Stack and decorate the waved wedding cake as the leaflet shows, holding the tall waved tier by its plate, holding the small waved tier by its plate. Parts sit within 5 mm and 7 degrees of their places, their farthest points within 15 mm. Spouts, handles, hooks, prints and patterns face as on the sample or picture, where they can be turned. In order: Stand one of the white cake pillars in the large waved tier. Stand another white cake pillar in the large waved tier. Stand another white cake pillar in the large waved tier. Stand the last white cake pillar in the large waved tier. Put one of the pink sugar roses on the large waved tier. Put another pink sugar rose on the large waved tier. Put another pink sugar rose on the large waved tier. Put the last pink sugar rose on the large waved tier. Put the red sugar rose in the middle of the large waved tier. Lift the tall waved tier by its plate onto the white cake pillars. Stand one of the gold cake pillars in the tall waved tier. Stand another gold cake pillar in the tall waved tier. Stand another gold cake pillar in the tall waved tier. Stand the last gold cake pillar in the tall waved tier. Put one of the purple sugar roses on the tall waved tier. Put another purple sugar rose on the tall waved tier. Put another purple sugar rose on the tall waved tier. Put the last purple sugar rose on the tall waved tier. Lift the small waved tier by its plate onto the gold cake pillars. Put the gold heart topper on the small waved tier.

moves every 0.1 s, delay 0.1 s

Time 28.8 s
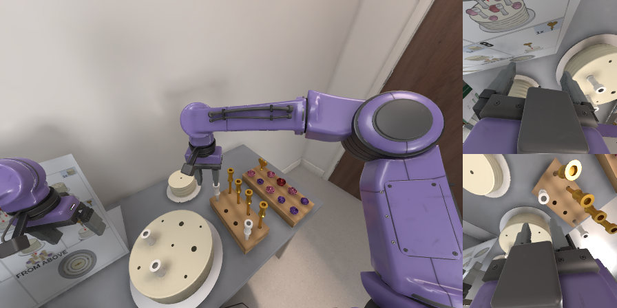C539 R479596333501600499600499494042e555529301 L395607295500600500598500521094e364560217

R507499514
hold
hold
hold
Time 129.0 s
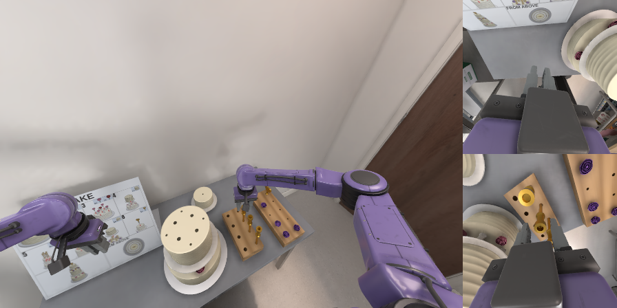C539 R511663349500600500599500512042e583583313 L395634296500600500598500521014e366556220

Re499503500
hold
hold
R500500500500500500460
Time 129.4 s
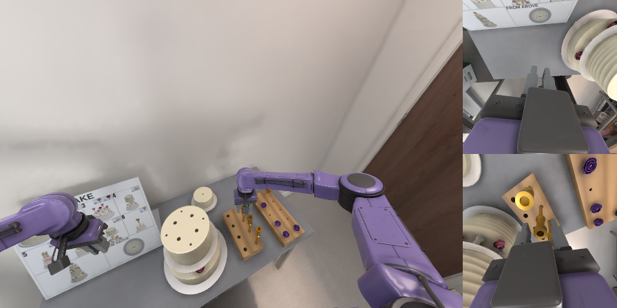C539 R511666349500600500599500512042e582585313 L395634296500600500598500521014e366556220

R500500500500500500460
R500500500500500500472
hold
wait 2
R500499500
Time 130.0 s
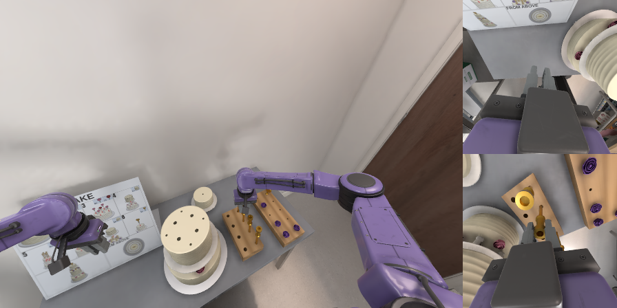C539 R511666349500600500599500512022e582585313 L395634296500600500598500521014e366556220

R500493500
R500485500
R500475500
R500467499e505487499
R500462500
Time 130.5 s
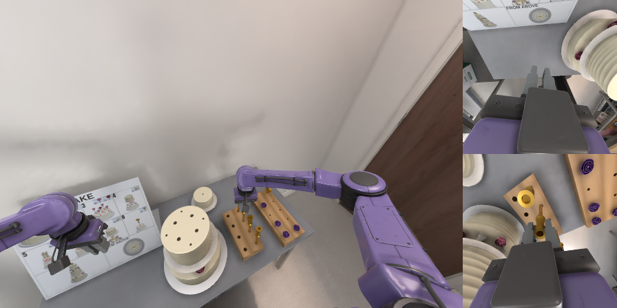C539 R511662349500600500599500512022e583583313 L395634296500600500598500521014e366556220

R499459499
R497453499
R492446496e499476500
R482442492e492474502
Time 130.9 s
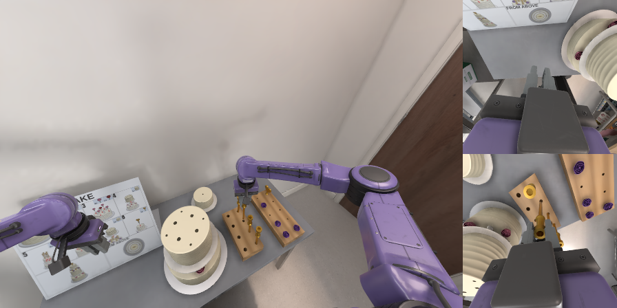C539 R511648349500600500599500512022e585576312 L395634296500600500598500521014e366556220

R471442487e482474505
R464443483
R462443483
R462443482e469467503
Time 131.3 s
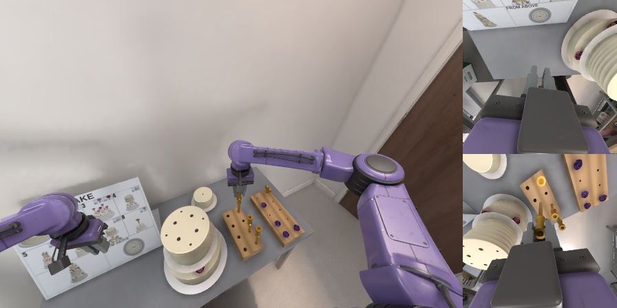C539 R503629345500600500599500512022e580567314 L395634296500600500598500521014e366556220

R462443482e469469501
R463444482
R462444482
R460446482e462467493
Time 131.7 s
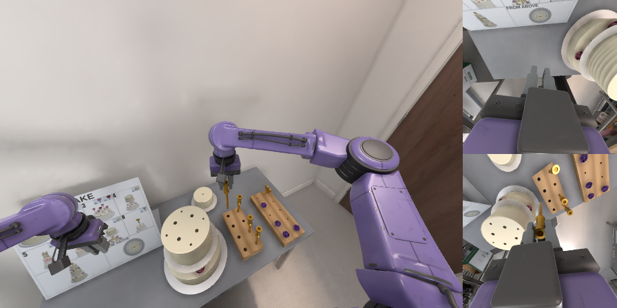C539 R490609339500600500599500512022e570556314 L395634296500600500598500521014e366556220

R457449480e459470491
R452458477e454475490
R446467475e449480489
R441480473e444487488
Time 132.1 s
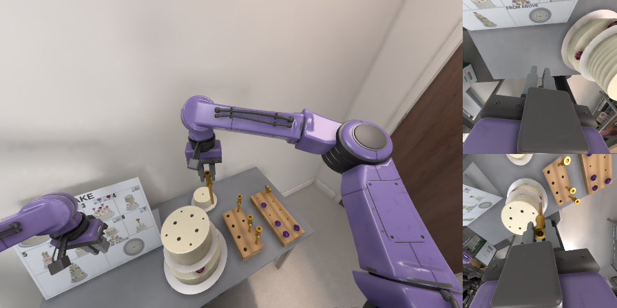C539 R476591332500600500599500512022e556545311 L395634296500600500598500521014e366556220

R438490472e442494486
R440499472e444500485
R446505475e450504485
R462511482
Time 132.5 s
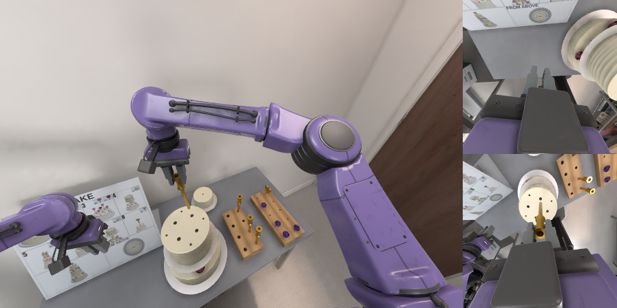C539 R455586323501600500599499512022e537542307 L395634296500600500598500521014e366556220

R479515490
R493513497
hold
hold
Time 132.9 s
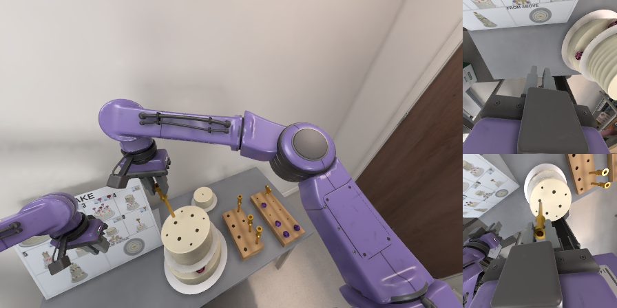C539 R445590318500600500599500512022e528543304 L395634296500600500598500521014e366556221

hold
hold
R500504500
R501508500500500501500
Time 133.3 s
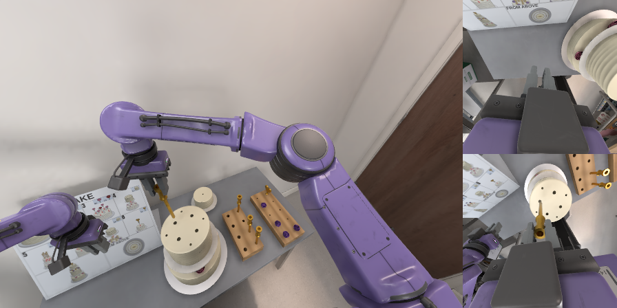C539 R445591318500600500599500512022e528544304 L395634296500600500598500521014e366556220

R501512499
R501513499499500502500
R500514498
R500515499e504511507
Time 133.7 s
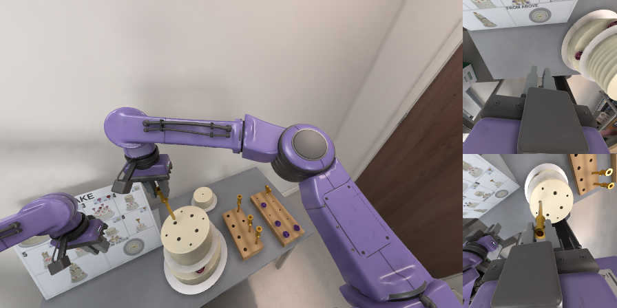C539 R445594318499600500599501512022e529545305 L395634296500600500598500521014e366556220

R500516500e502510506
R500518500
R501524500
R501530500
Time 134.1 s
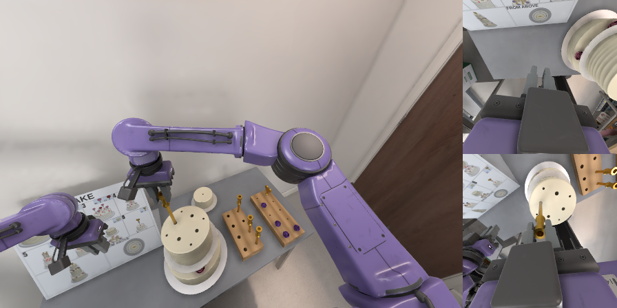C539 R445600318498600499599502512022e529548307 L395634296500600500598500521014e366556220

R501537500e502518508
R500542500e501521508
R500543500499499500500e500522508
R500543500e499521507
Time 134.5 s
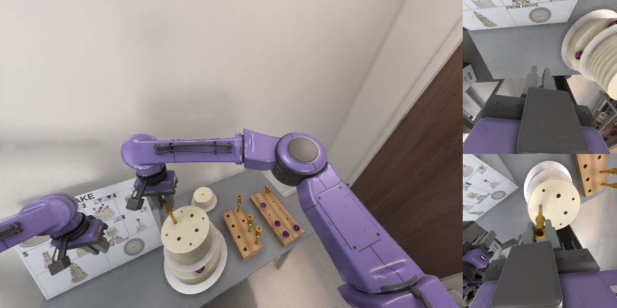C539 R445610318498600499599502512022e530553310 L395634296500600501598500521014e366556221

R500542500e499521506
R500540500e499520505
R500533500e499517504
R500526500
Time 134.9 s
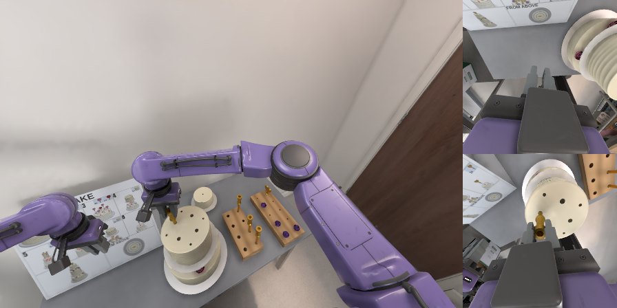C539 R445622318498600499599502512022e529559312 L395634296500600500598500521014e366556221

R500519500
R500515499
R500511499
hold
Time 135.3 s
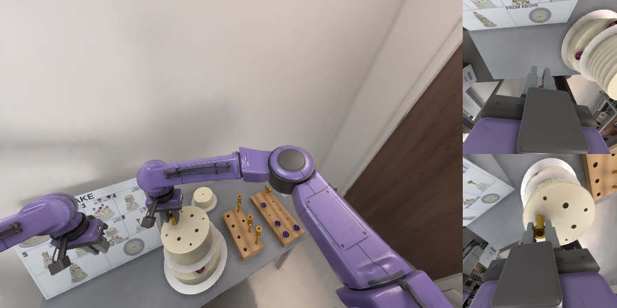C539 R445629318498600499599502513022e529562312 L395634296500600500598500521014e366556221

hold
hold
R500503500499500500516
R500500500
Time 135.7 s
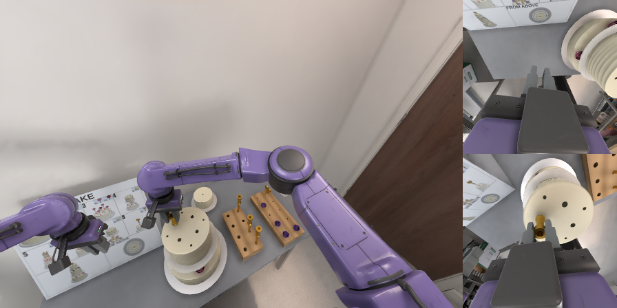C539 R445629318498600499599502513022e529562312 L395634296500600500598500521014e366556221

hold
R500497500500500500500
R500491500
R501483499
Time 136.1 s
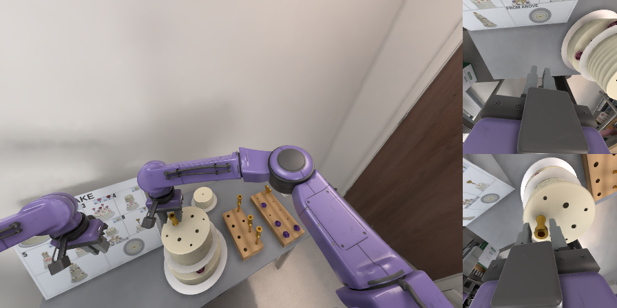C539 R445629318498600498599502513038e530562312 L395634296500600500598500521014e366556220

R503469500e504486498
R509459502e511481499
R527465507e528482504
R547482512500500500504e545487509
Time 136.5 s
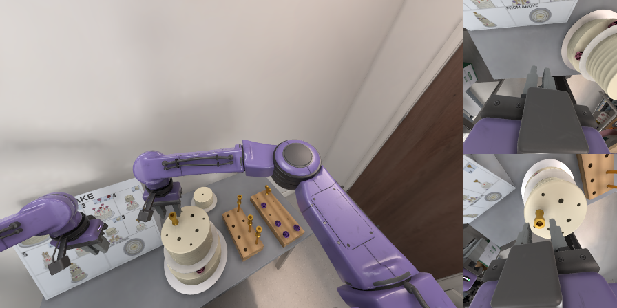C539 R447619318498600499599502513038e531557311 L395634296500600500598500521014e366556220

R560503515e557497512
R565518516500500499500e559505511
R564527516e558512509
R563532515e556517506
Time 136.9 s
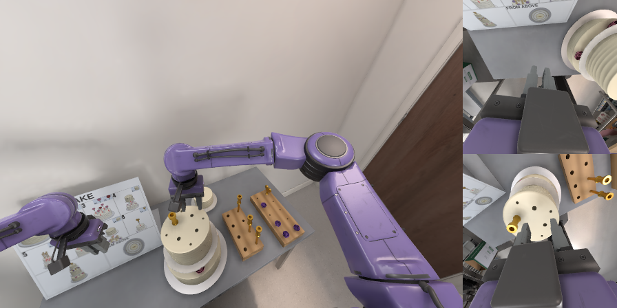C539 R466619323498600499599502513042e548555315 L395634296500600500598500521014e365556220

R561535514e555519502
R561536514500501499500e553520498
R560537514e552520494
R559537514500500499500e548522492
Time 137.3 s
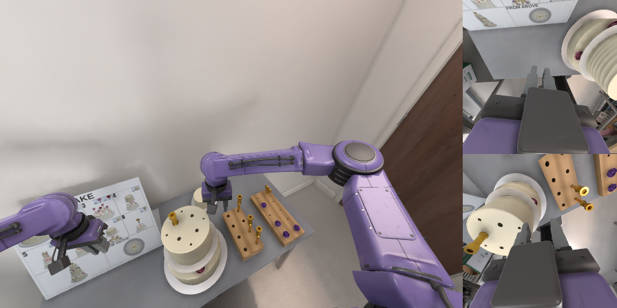C539 R487630328498600500599502512042e567561316 L395634296500600500598499521014e366556220

R558538513500500498500e547522489
R557538513e545521486
R555537513e541520484
R550535512e535519484
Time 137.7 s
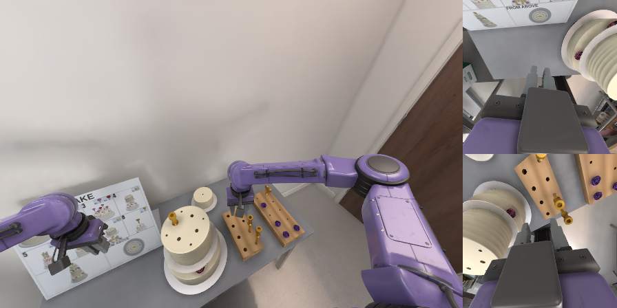C539 R506644333499600500599501512042e584568312 L395634296500600500598500521014e366556220

R536529508
R521523505
R509514502
hold
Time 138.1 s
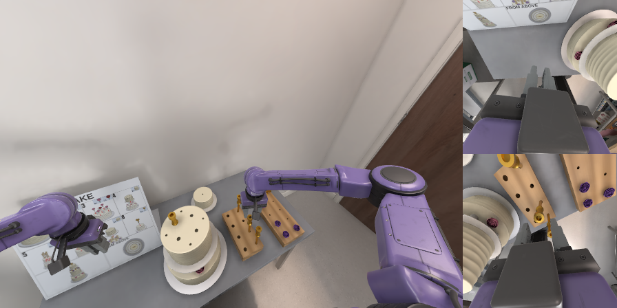C539 R518652336500600499599500512042e593574308 L395634296500600500598500521014e365556220

hold
hold
hold
R498506501
R495514501
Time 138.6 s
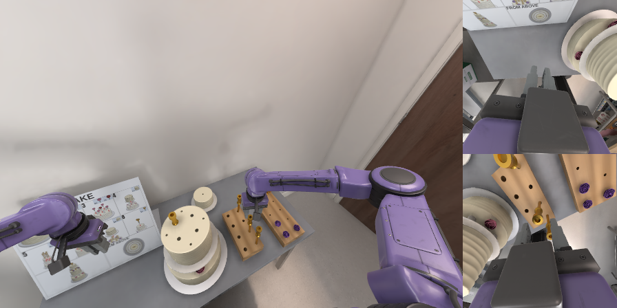C539 R519654336500600500599500512042e594574308 L395634296500600500598500521014e366556220

R495523501
R497527501e494514503
R499526501501500500500
R500521500
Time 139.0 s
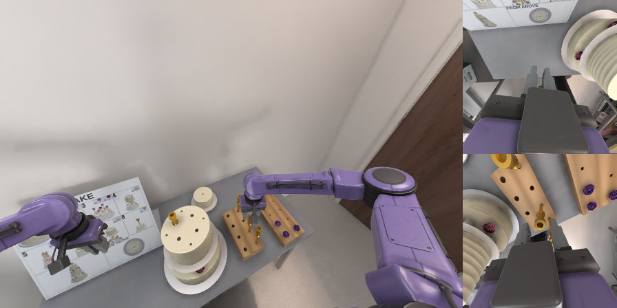C539 R517660336500600500599500512042e592577309 L395634296500600500598500521014e366556220

R500512500
hold
R500501500
hold
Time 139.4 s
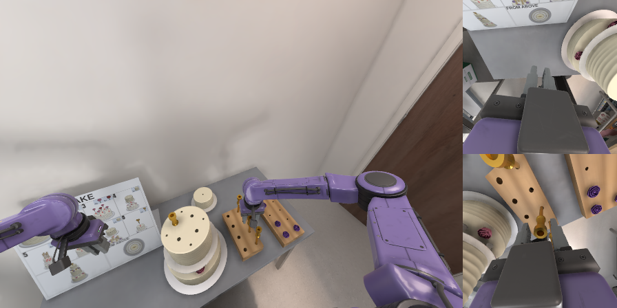C539 R517666336500600500599500512042e590580310 L395635296500600500598500521014e366556221

R500500500500500500460
R500500500500500500460
R500500500500500500462
hold
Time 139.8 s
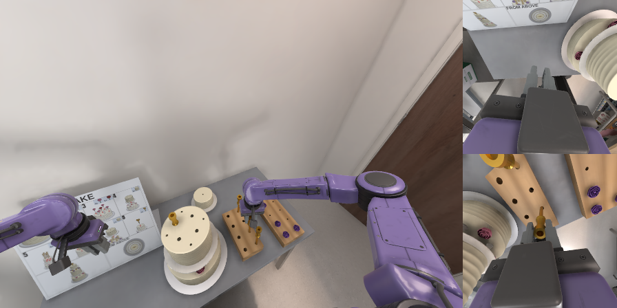C539 R517666336500600500599500512023e590580310 L395635296500600500598500521014e366556221

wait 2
R500496500
R500490500
R500480500
R500471500
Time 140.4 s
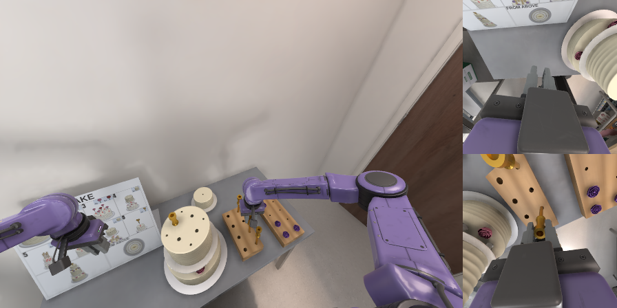C539 R517665336500600500599500512022e591580309 L395635296500600500598500521014e366556220

R500464499e507486496
R500461500
R498456499
R495449498
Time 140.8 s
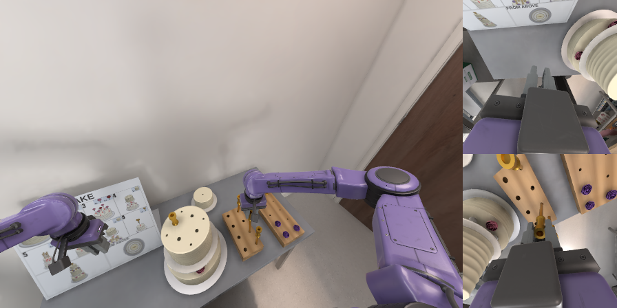C539 R517654336500600501599500512022e593575308 L395634296500600500598500521014e366556220

R487444493e495476500
R477443488
R468444484
R463444482
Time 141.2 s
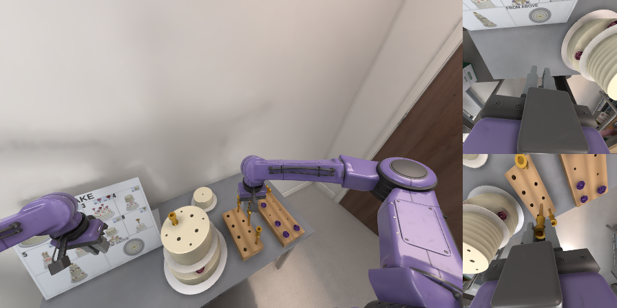C539 R514636335500600501599500512022e592566308 L395634296500600500598500521014e366556220

R461444481e471467505
R461444480e469467503
R462445480e468468501
R463445481e467467498
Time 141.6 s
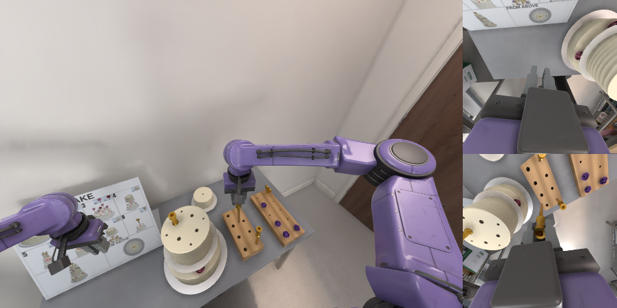C539 R503619329500600501599500512022e583555310 L395634296500600500598500521014e366556220

R462445481e465467496
R460447480e463468494
R455452478e458470492
R450461475e453474491
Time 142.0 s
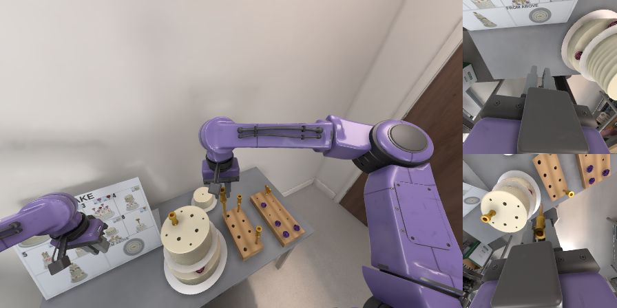C539 R488598322500600500599500512022e571543309 L395634296500600500598500521014e366556220

R445472472e447479491
R441483470e444486491
R441494470e443492490
R443502472e446498489
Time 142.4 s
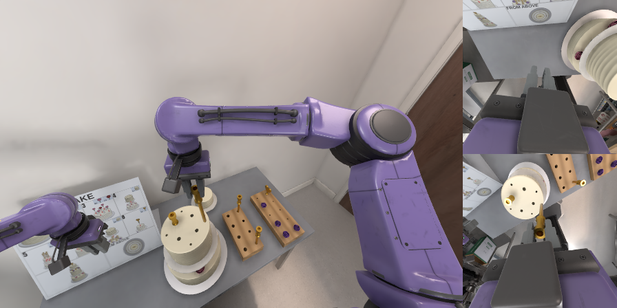C539 R473587314501600500599499512022e553535306 L395634296500600500598500521014e366556221

R454508478e457502492
R471514486e473506497
R487514494
R497510499
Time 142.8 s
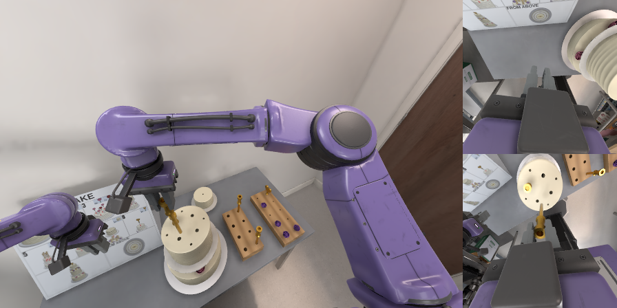C539 R454588305501600500599499512022e537535303 L395634296500600500598500521014e366556221

hold
hold
hold
hold
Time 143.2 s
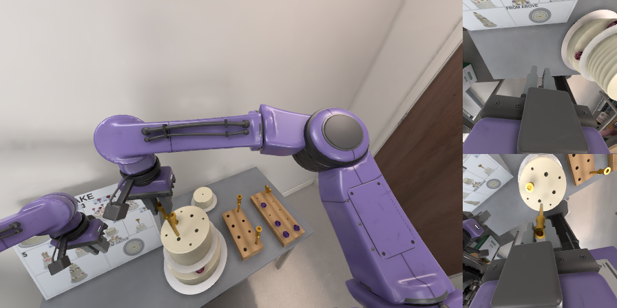C539 R452591304500600500599500512022e536536303 L395634296500600500598500521014e366556220

R500504500500500501500
R501508500
R501512500501500502500
R500513501501500503500
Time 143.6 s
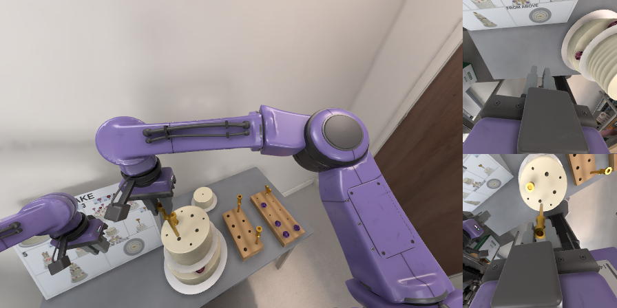C539 R452591304500600500599500512022e537536303 L395634296500600500598500521014e366556220

R500514501
R500515500501500502500
R500516500e502508506
R500519500
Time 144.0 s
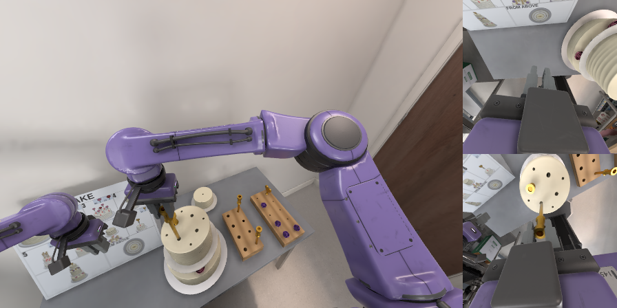C539 R452597304497600501599503512022e538538305 L395634296500600500598500521014e366556220

R500524500
R500530500
R500537499e499517508
R500541500e498521510
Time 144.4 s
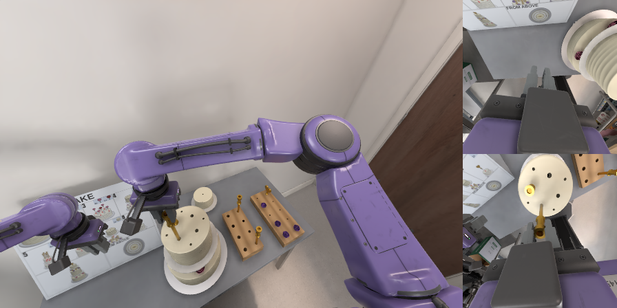C539 R452604304496600502599503512022e538541307 L395634296500600500598500521014e366556221

R500542500
R500542500
R500542500
R500539500e497519507
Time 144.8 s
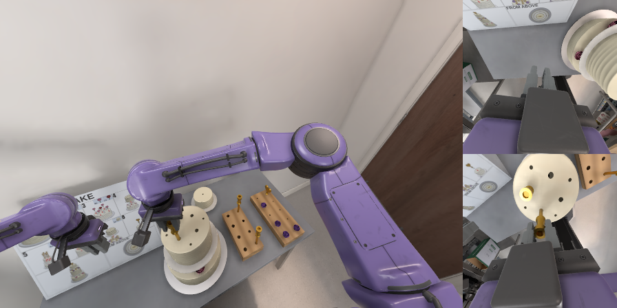C539 R452616304496600502599503512022e536547309 L395634296500600500598500521014e366556221

R500533500
R500525500
R500519500
R500514500
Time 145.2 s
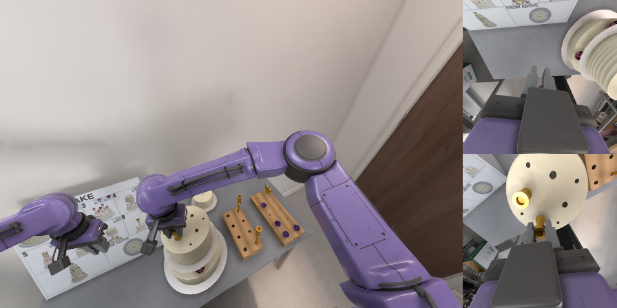C539 R452626304497600502599503512022e535552311 L395634296500600500598500521014e366556221

R500510500
hold
hold
hold
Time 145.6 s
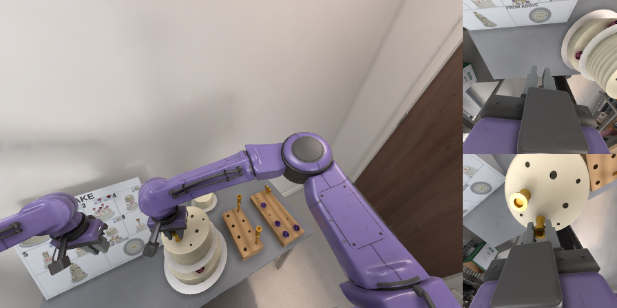C539 R452629305497600502599503512022e534553312 L395634296500600500598500521014e365556221

R500503500499500501516
R500501500
R500500500
R500496501500500500500
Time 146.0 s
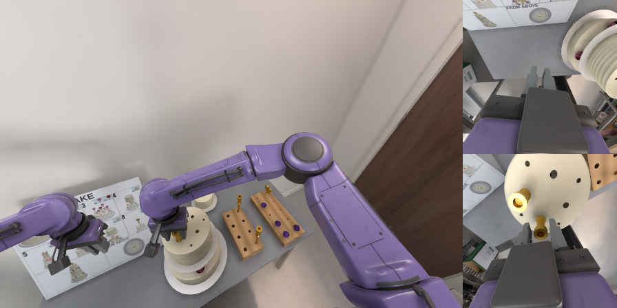C539 R452630304496600502599504512038e535553311 L395634296500600500598500521014e366556220

R501492500
R501485500
R501472501e505489497
R503462504e509485496
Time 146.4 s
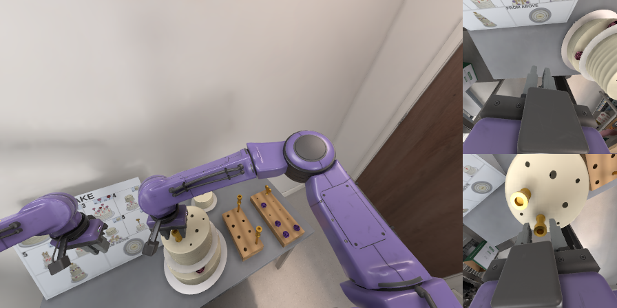C539 R452627304496600502599504512038e535552311 L395634296500600500598500521014e366556220

R514464516e519488500
R526476529500500499504e529493504
R537494540e536503509
R541510545e537510510
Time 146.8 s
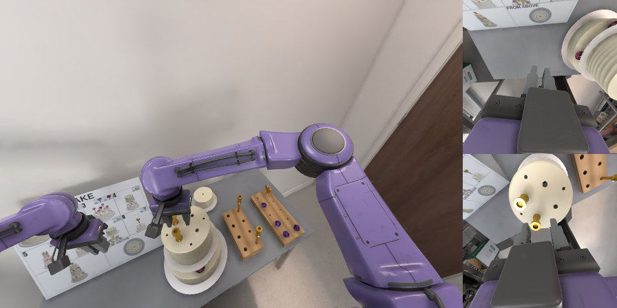C539 R458616311496600502599504512042e541547311 L395634296500600500598499521014e366556221

R542521546499500499500e536518511
R540525546e534520509
R540527544e531521508
R539529543500500498500e528521506
